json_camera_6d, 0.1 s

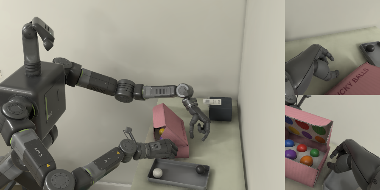R 121 240 1437, 52 47 71, 82 -50 -27, 4, tips 15 33 125, 16 60 126, 6 43 74, -10 40 66, -22 39 60. L 248 187 1543, -24 96 -17, -96 -21 20, 21, tips 15 -22 125, 16 -71 126, 7 -44 74, -10 -40 66, -21 -39 60. Base. Camera 1727, -5 -89 -46
{"right": {"position": [0.121, 0.240, 1.437], "rotation": [-0.229, -0.729, 0.645, 0.821, -0.501, -0.274], "gripper": 0.004, "thumb": [0.015, 0.033, 0.125], "index": [0.016, 0.060, 0.126], "middle": [0.006, 0.043, 0.074], "ring": [-0.010, 0.040, 0.066], "little": [-0.022, 0.039, 0.060]}, "left": {"position": [0.248, 0.187, 1.543], "rotation": [-0.155, -0.206, -0.966, -0.958, -0.206, 0.197], "gripper": 0.021, "thumb": [0.015, -0.022, 0.125], "index": [0.016, -0.071, 0.126], "middle": [0.007, -0.044, 0.074], "ring": [-0.010, -0.040, 0.066], "little": [-0.021, -0.039, 0.060]}, "base": [0.000, 0.000, 0.000]}

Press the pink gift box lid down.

{"right": {"position": [0.121, 0.240, 1.437], "rotation": [-0.229, -0.729, 0.645, 0.821, -0.500, -0.274], "gripper": 0.003, "thumb": [0.015, 0.033, 0.125], "index": [0.016, 0.060, 0.126], "middle": [0.006, 0.043, 0.074], "ring": [-0.010, 0.040, 0.066], "little": [-0.021, 0.039, 0.060]}, "left": {"position": [0.250, 0.186, 1.544], "rotation": [-0.154, -0.206, -0.966, -0.958, -0.207, 0.197], "gripper": 0.021, "thumb": [0.015, -0.022, 0.125], "index": [0.015, -0.071, 0.126], "middle": [0.007, -0.044, 0.074], "ring": [-0.010, -0.040, 0.065], "little": [-0.021, -0.039, 0.060]}, "base": [0.000, 0.000, 0.000]}
